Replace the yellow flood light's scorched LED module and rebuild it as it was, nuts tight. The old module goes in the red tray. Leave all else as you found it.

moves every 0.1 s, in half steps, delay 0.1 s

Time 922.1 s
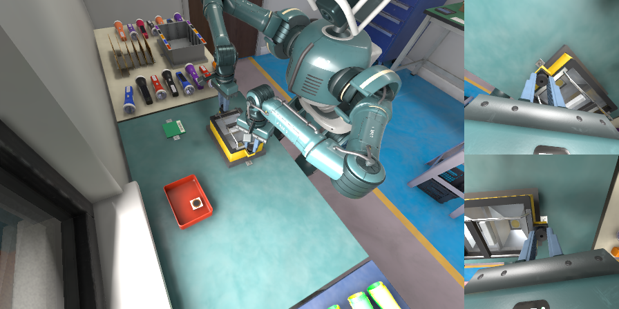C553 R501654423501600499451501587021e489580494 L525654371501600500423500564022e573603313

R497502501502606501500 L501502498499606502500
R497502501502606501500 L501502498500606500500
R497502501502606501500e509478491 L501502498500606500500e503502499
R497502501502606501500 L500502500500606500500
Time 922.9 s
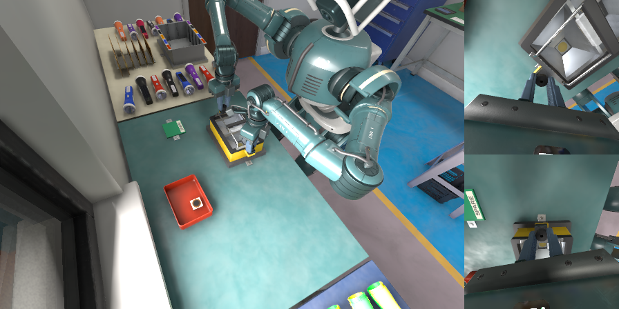C553 R501654423500600499585500553021e492572492 L525654372500600500562500578022e572604313

L501502498500504500500
hold
hold
R497502501502502501510 L501502498500500500510
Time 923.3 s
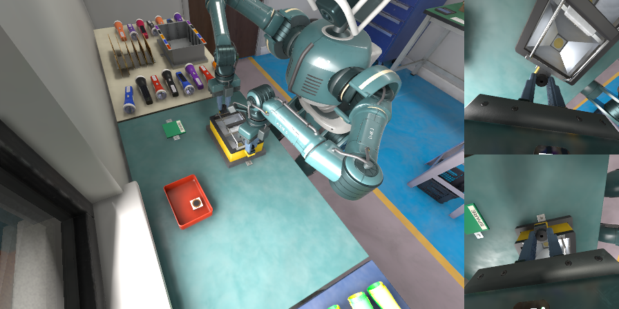C553 R501654423500600499590500544021e492571491 L525654372500600500570500571022e572604313

R497502501502502501508 L501502498500500500507
hold
hold
R500500500500476500500 L499500502500476500500e500492500
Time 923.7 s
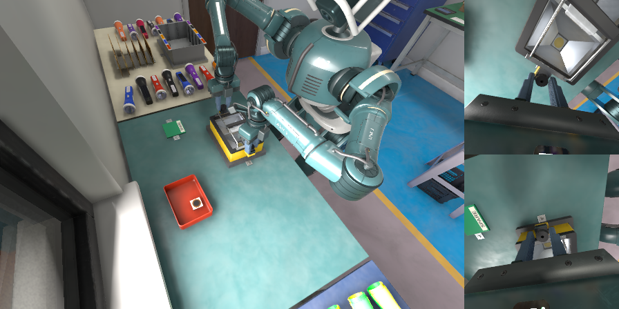C553 R501654423500600500590500543029e492571491 L525654371500600500570500571029e573605313

R500500500500434500500e496508503 L499500502500434500500
R500500500500406500500 L500500500500404500500
R500500500500396500500 L500500500500394500500
R500500500501396498500 L500500500500394500500
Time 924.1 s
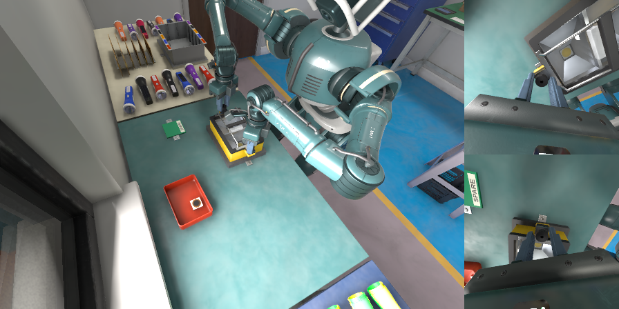C553 R501654423500600500558500581029e491573492 L525654371500600500526500597029e573603313

R500500500503396499500 L500500500500394500500e499490502
R500500500502394501500 L500500500500394500500
R500500500500394500500e496512503 L498498499499394502500
R500502500501396498500 L500500500499394502500
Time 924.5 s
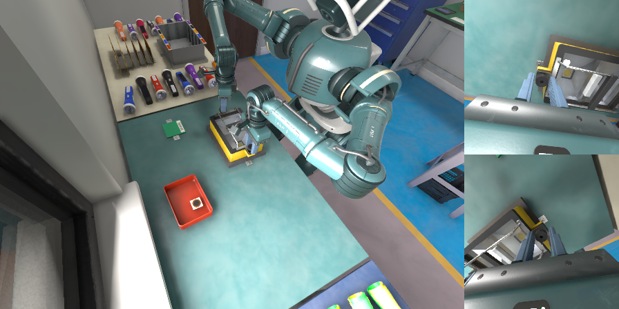C553 R501654423500600500484500599029e489578493 L525654371500600500450500586029e573602313

R500500500501396498500 L500500500500394500500
R500500500501396498500 L500500500500392500500
R501500498500394500500e496512505 L500500500500394500500e500492500
R500500500500394500500 L500500500500394500500
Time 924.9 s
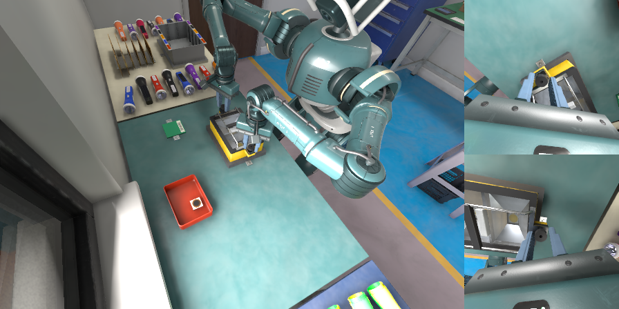C553 R501654423500600500419500559029e488581494 L525654371500600500403500525029e573602313

R502500501501396498500 L500500500501394503500
R500502500501396498500e497510501 L500500500499394502500
R500500500500394500500 L500500500500394500500
R500500500500394500500 L500500500500394500500e500492500
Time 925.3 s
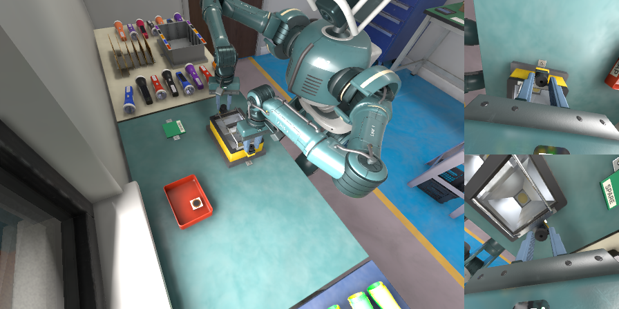C553 R501654423500600500401500485029e487584494 L525654371500600500414500449029e573601313

R500500500501396498500 L500500500500394500500
R500500500501396498500 L500500500502394501500
R500502500501396498500 L500500500502392501500e502490501
R501500498500394500500 L500500500500392500500
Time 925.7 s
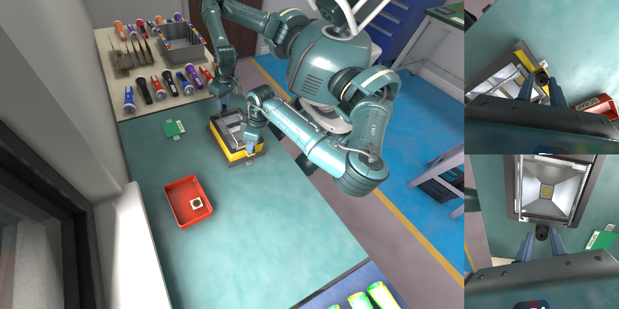C553 R501654423500600500440500420029e486587495 L525654371500600500476500403029e573600313

R500500500500394500500e499506497 L500498500500394500500
R500500500500396500500 L500500500500394500500
R500500500501396498500 L500500500500394500500
R502500501501394498500 L500500500500394500500
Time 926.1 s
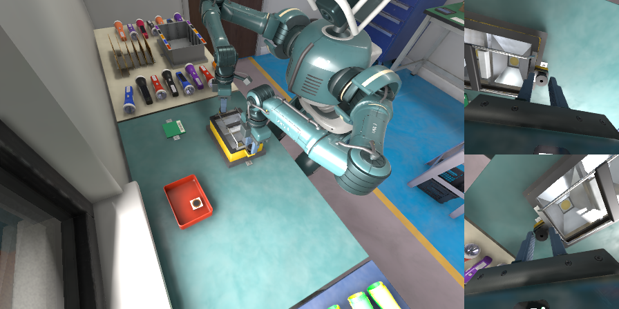C553 R501654423500600500514500401029e486589495 L525654371500600500552500415029e573598313

R500500500500394500500e498506499 L500500500500394500500e504490500
R500500500500396500500 L500500500499394502500
R500500500500396500500 L500500500499394502500
R500502500501396498500 L500500500502394501500
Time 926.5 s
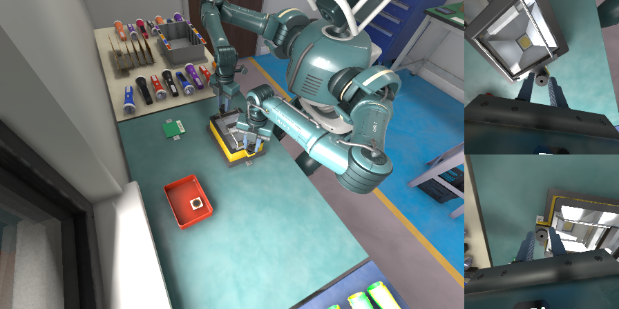C553 R501654423500600500579500439029e486591495 L525654371500600499597500477029e573597314

R500500500501394498500e499504497 L500498500502394501500e505492498
R500500500500418500500 L500500500500416500500
R500500500500460500500 L500500500500458500500
hold
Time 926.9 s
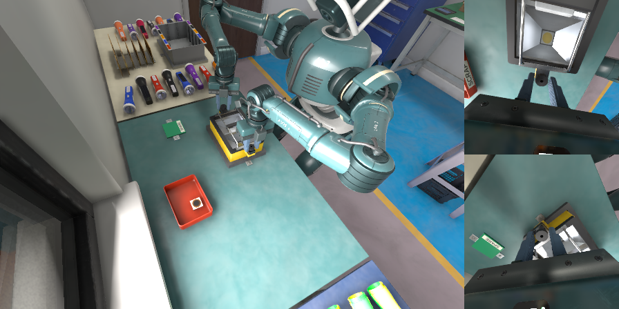C553 R501654423500600500600500500029e485592495 L525654371500600500591500542029e573596313

hold
hold
R500500500500500500470 L500500500500502500471
hold
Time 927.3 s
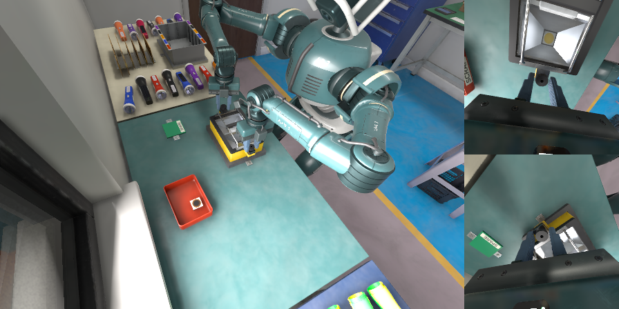C553 R501654423500600500600500501029e485593495 L525654371500600500590500543029e573596313

hold
hold
R500500500499508502500 L500500500500506500500
R500500500499544502500 L500500500500544500500
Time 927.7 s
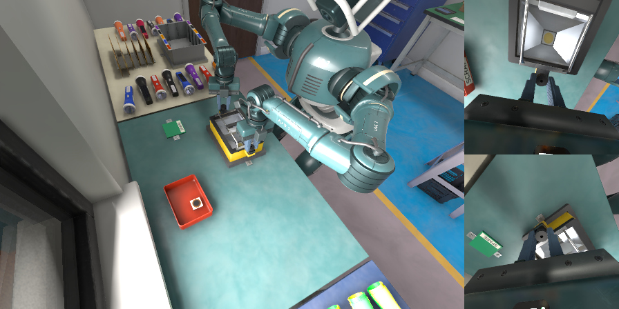C553 R501654423500600500600500501022e485593495 L525654371500600500591500542022e573596313

R500500500499582502500 L500500500498584499500
R500500500499600502500e503488499 L500500500498602499500e498502499
R500500500501604503500 L500500500500604500500
R500500500501606503500 L500500500498606499500
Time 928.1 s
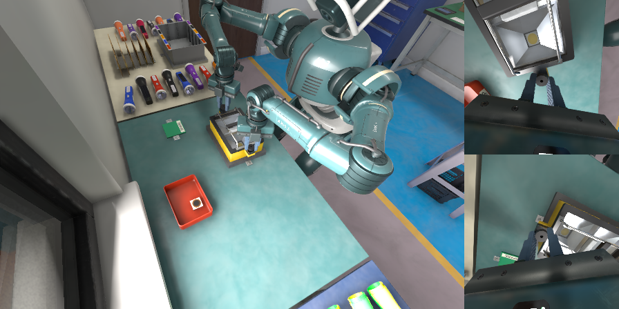C553 R501654423501600500583499445022e485592495 L525654371500600500599500483022e573597313

R500500500501606503500 L500500500498606499500
R499500502501604503500e504486497 L500500500500606500500e500502500
R499500502501604503500 L500500500498606499500
R499500502501606503500 L500500500498606499500
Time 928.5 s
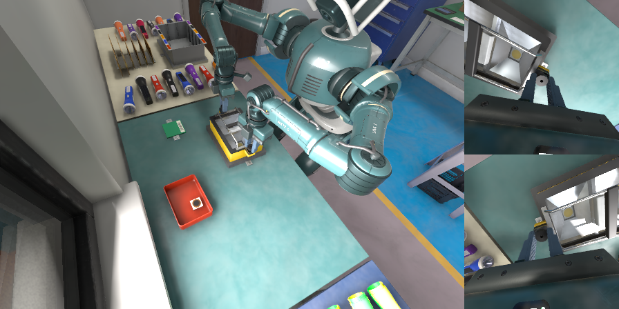C553 R501654423501600499520499402022e486590495 L525654371500600500558500418022e573598313

R499500502501606503500e503486495 L503500499498608499500
R499500502503604504500 L503500499498608499500
R499500502503604504500 L501500498498606499500
R499500502504606502500e503484495 L501500498498606499500e500500500
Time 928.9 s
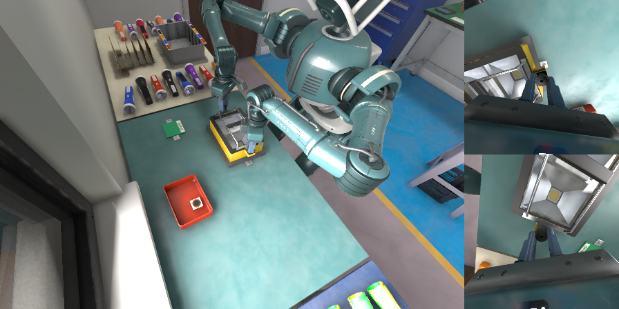C553 R501654423501600499446499416022e486588495 L525654372500600500482501402022e573600313

R499500502504606502500 L501500498498606499500
R499500502504604502500 L501500498498606499500
R499500502502604501500 L501500498498606499500
R499500502502606501500e505482494 L501502498500606500500e500502500
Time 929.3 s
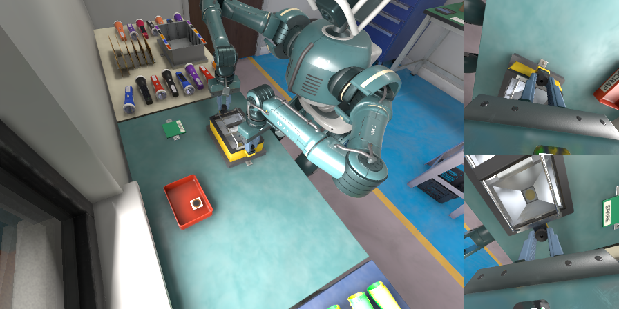C553 R501654422500600499402500479022e487585495 L525654372500600500418501443022e573601313

R499500502502606501500 L501502498500606500500
R499500502502606501500 L501502498498606499500
R499500502502604501500 L499502497498606499500
R499500502502604501500e505480494 L499502497500606500500e502500501
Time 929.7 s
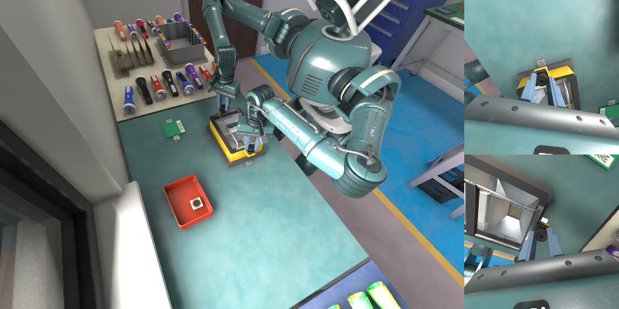C553 R501654422500600499416501554022e488582494 L525654372500600500402500518022e573602313

R499500502502606501500 L499502497500606500500
R499500502502606501500 L501502498500606500500
R499500502502606501500 L501502498500606500500
R499500502502604501500e507480495 L501502498500606500500
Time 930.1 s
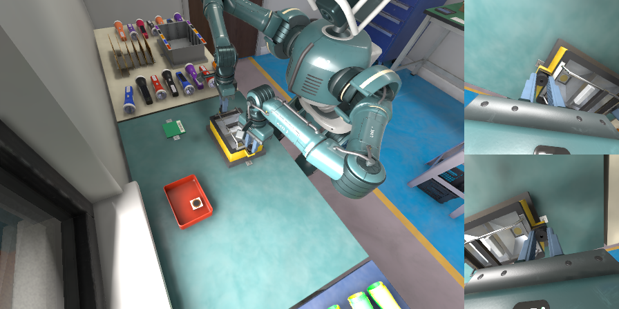C553 R501655423500600499478501598022e489579493 L525654372500600500444500583022e573602313

R499500502500604500500 L498502499500606500500
R497500501500606500500 L498502499500606500500e500498500
R497500501499606502500 L500502500500606500500
R497500501499604502500e511476492 L500502500500606500500
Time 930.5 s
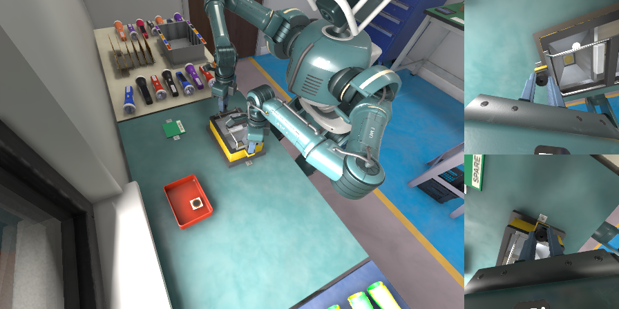C553 R501655423500600500553500585022e490575492 L525654371500600500519500598022e573603313

R497500501499598502500 L500502500500600500500
R497500501501562503500 L500502500500564500500
R497500501501524503500
L500502500500504500500
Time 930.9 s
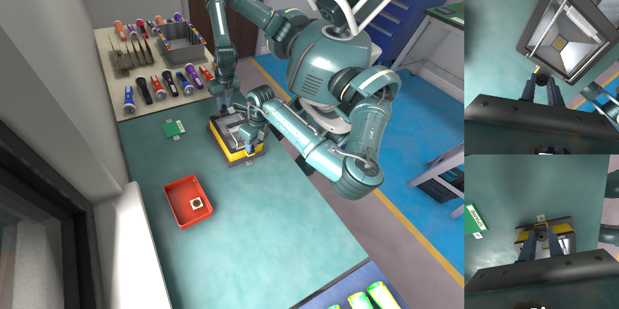C553 R501655423501600500590499543022e492572491 L525654371500600500569500572022e573604313

hold
hold
R497500501501498503510 L500502500500500500510
R497500501501498503507 L500502500500500500508
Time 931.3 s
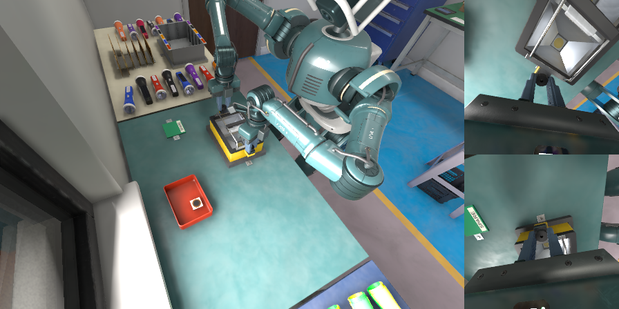C553 R501655423501600500591499542022e492572491 L525654371500600500570500571022e573604313

hold
hold
R500500500500476500500 L500500500500476500500
R500500500501434498500 L500500500500434500500
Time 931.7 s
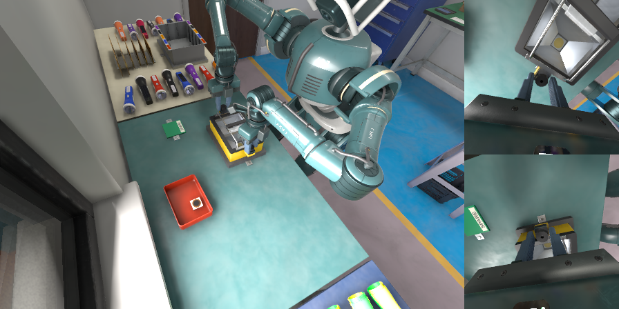C553 R501655423500600500590500544029e492571491 L525655371500600500569500573030e573604313

R500500500501406498500 L500500500499404502500e499494502
R500500500500396500500 L500498500499394502500
R500500500500394500500 L500498500500394500500
R501500498500394500500e495514502 L500500500500394500500e500494500
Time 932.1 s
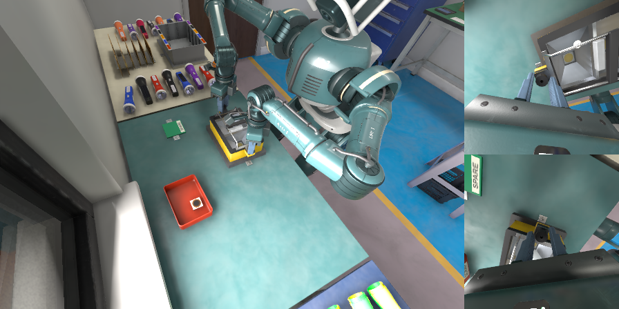C553 R501655423500600500541500591029e490575492 L525654371500600500506500600030e573603313

R501500498501396498500 L500502500500394500500
R502500501501396498500 L500500500500394500500
R500500500501394498500 L500500500500394500500e500494500
R500500500500394500500 L500500500500392500500
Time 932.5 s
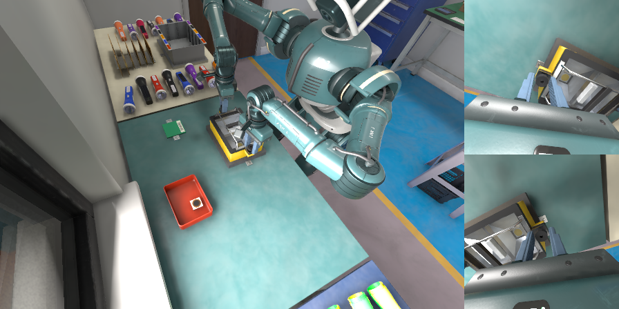C553 R501655423500600500465500594029e489579493 L525655371500600500434500575030e573603313

R500500500500396500500e496510503 L500500500500392500500
R500500500500396500500 L500500500500394500500
R500500500500394500500 L500500500499394502500e499492502
R500500500501394498500 L500500500499394502500
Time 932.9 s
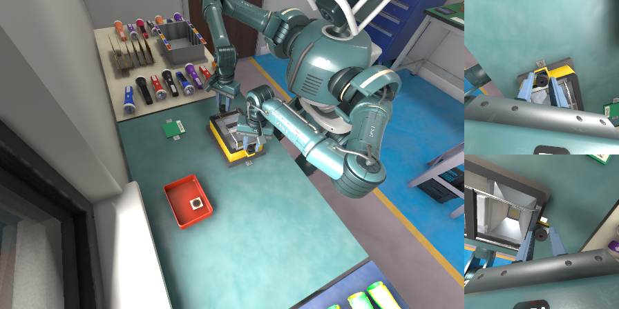C553 R501654423500600500409500542029e488582494 L525654371500600500400500505030e573602313

R500500500501394498500 L500500500502394501500
R500500500500396500500e498508499 L500500500502394501500
R500500500500396500500 L500500500500394500500
R500500500500394500500 L500498500500394500500e499490502
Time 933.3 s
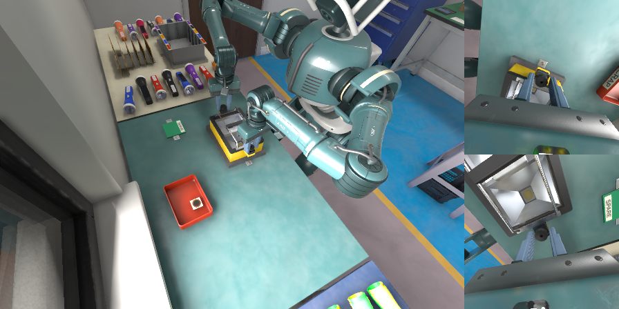C553 R501654423500600500406500466029e487585495 L525655371500600500426500433030e573601313

R500500500501394498500 L500500500500394500500
R500500500503394499500 L500500500500394500500
R501500498500396500500e498506499 L500500500500394500500e500492500
R500500500500396500500 L500500500500392500500
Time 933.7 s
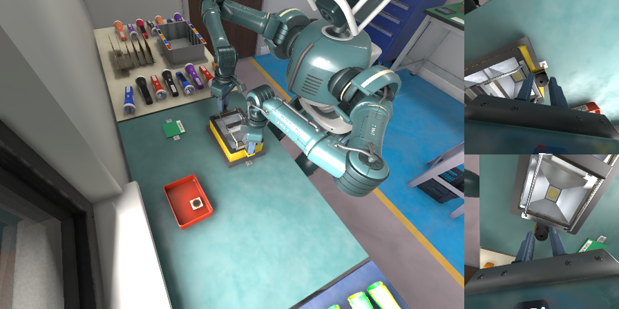C553 R501654423500600500457500409029e486588495 L525654371500600500495500400030e573600313

R500500500500394500500 L500500500499392502500
R500500500501394498500 L500500500501394503500
R500500500501396498500e498508499 L500500500502394501500e504492500
R500500500500396500500 L500500500500394500500
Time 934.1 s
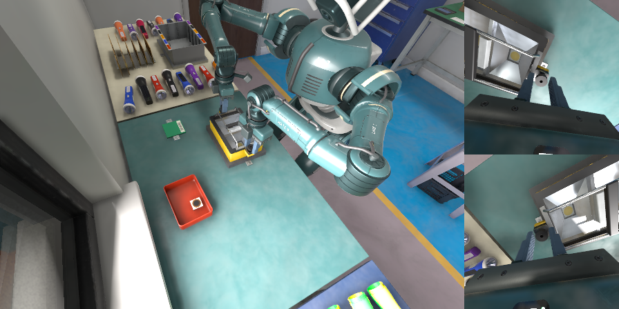C553 R501654423500600500534500406029e486590495 L525654371500600500568500427030e573599313

R500500500500394500500 L500500500500394500500
R500500500501394498500 L500500500500394500500
R500500500501396498500e499504497 L500500500502394501500e501492503
R500500500500396500500 L500500500500394500500
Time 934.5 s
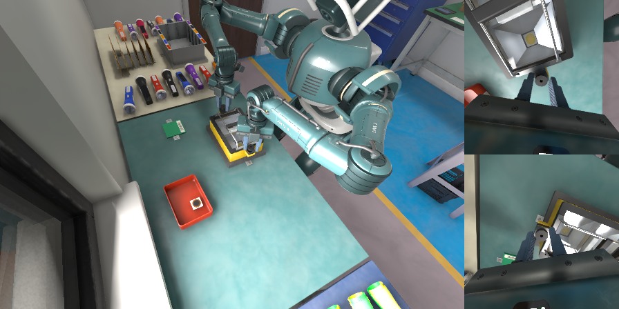C553 R501654423501600500590499457029e485592495 L525654371500600500600500497030e573598313

R502500501500418500500 L500500500500418500500
R502500501502458501500 L500500500500460500500
R500500500 L500500500499488502500
hold
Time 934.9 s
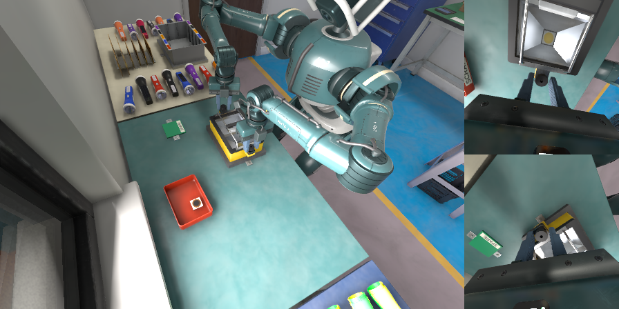C553 R501654423500600500600500503029e485593495 L525654371500600500590500543030e573596313

hold
R500500500498502499470 L500500500500502500470
hold
R500500500500500500500
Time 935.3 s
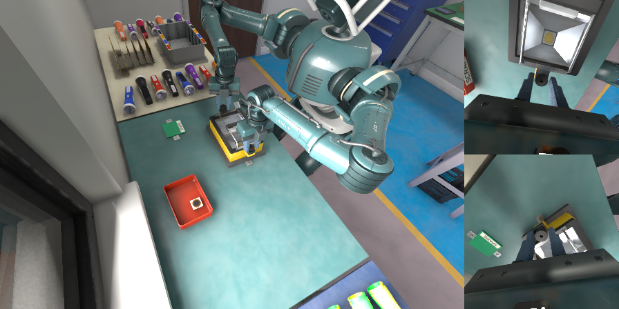C553 R501654423500600500600500502023e485593495 L525654371500600500590500543030e573596313

hold
hold
hold
hold
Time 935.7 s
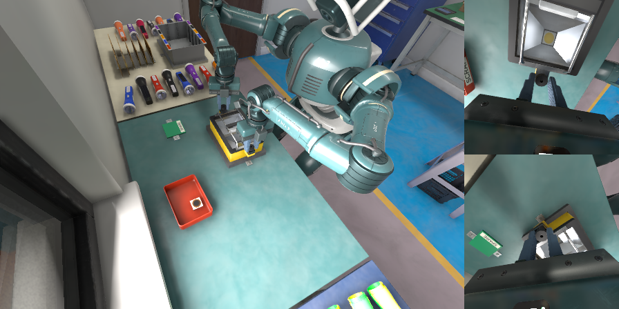C553 R501654423500600500600500502021e485593495 L525654371500600500590500543024e573596313

hold
R500500500500508500500 L500500500501506498500
R500500500500544500500 L500500500501544498500
R500500500500582500500e501488498 L500500500500584500500e502502501
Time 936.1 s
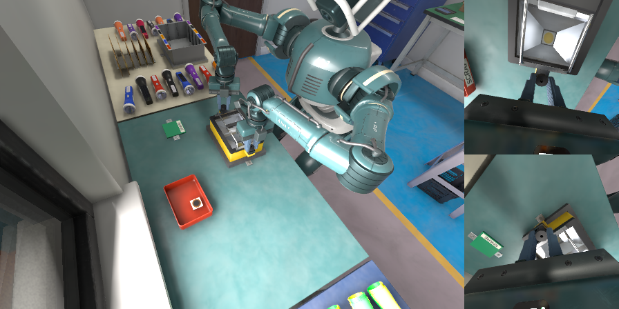C553 R501654423500600500600500496021e485593495 L525654371500600500593500538023e573596313

R500500500500600500500 L500500500501602498500
R500500500500604500500 L500500500499606497500
R498500499499606502500 L502500501499606497500
R498500499499606502500e504486497 L502500501499606497500e497502501
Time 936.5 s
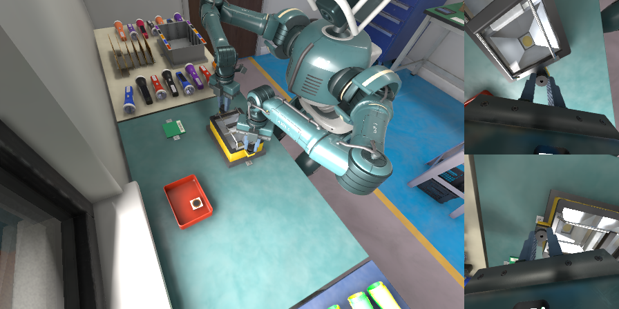C553 R501654423500600500572500430021e485591495 L525654371499600500593501464023e573598313

R498500499499604502500 L502500501499606497500
R498500499501604503500 L500500500498606499500
R499500502501606503500 L500500500498608499500
R499500502501606503500e504486497 L501500498498608499500e495500502
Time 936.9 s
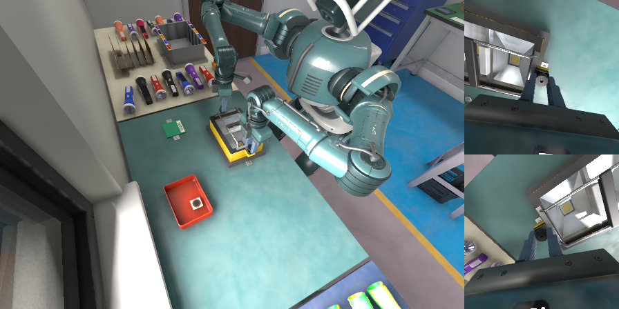C553 R501654423501600500502500400021e486589495 L525654371500600501541501409023e573599313

R499500502501604503500 L501500498496606498500
R499500502501604503500 L501502498496606498500
R499500502501606503500e504484497 L501502498497606501500
R499500502501606503500 L501502498497606501500
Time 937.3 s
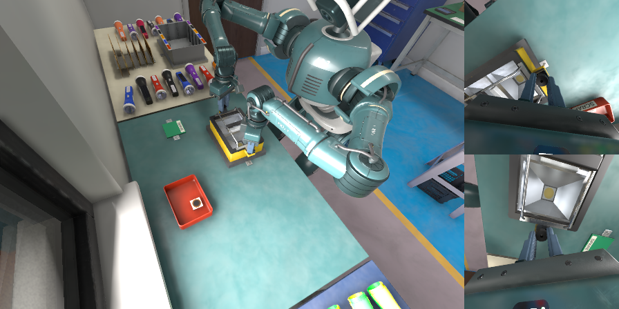C553 R501654423501600499431500428021e486587495 L525654372500600501463501407023e573600313

R499500502501604503500 L501502498497606501500e500498500
R499500502501604503500 L501502498497608501500
R499500502501606503500e504482495 L501502498497608501500
R499500502501606503500 L501502498497606501500
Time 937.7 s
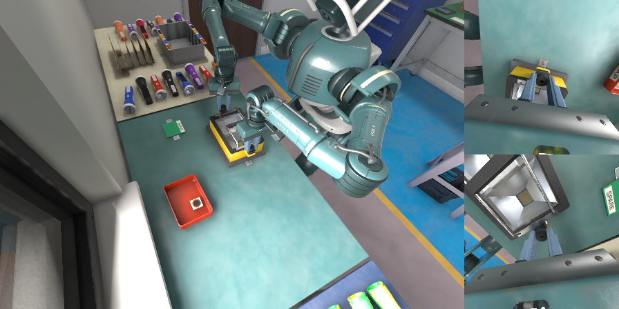C553 R501654422501600499400501497021e487585495 L525655372501600501408501461023e573601313

R499500502502604501500 L499502497497606501500
R499500502502604501500 L499502497499606502500
R499500502502606501500e505482494 L499502497499606502500e503500499
R499500502502606501500 L499502497499606502500
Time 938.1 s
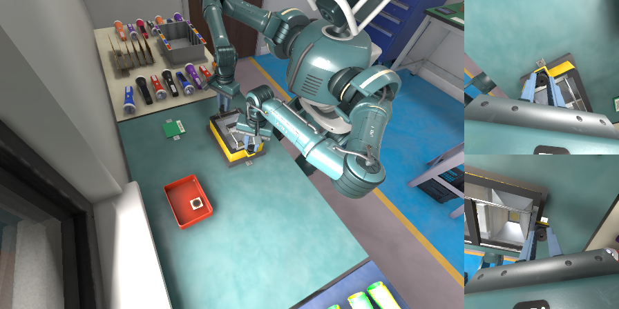C553 R501654422501600499427501568021e488582494 L525655372501600501407501537023e573602313

R499500502502606501500 L499502497499608502500
R499500502502606501500e508478493 L499502497499608502500
R499500502502606501500 L499502497499606502500
R499500502502606501500 L499502497499606502500
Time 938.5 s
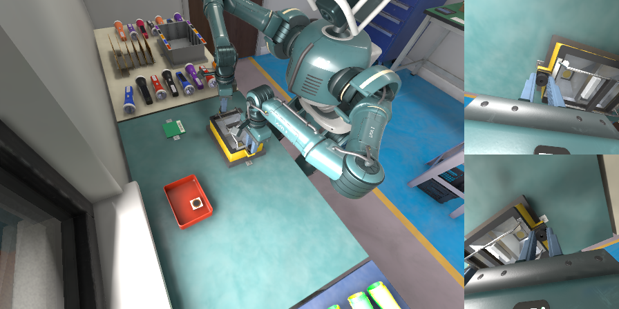C553 R501654423500600499497501600021e489578493 L525655372501600500462501592023e572603313

R499500502502606501500 L498502499500606500500e500500500
R499500502502606501500 L498502499502608501500
R497500501502606501500 L500502500500608500500
R497500501502598501500e509476491 L500502500500600500500
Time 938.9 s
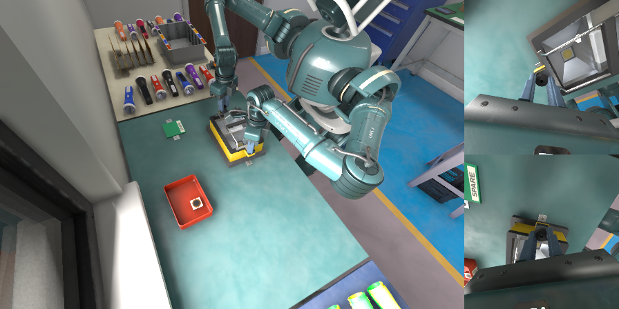C553 R501655423500600499568500573021e490575492 L525655371500600500539500592023e572603313

R497500501502562501500 L500502500500564500500
R497500501502524501500
hold
hold
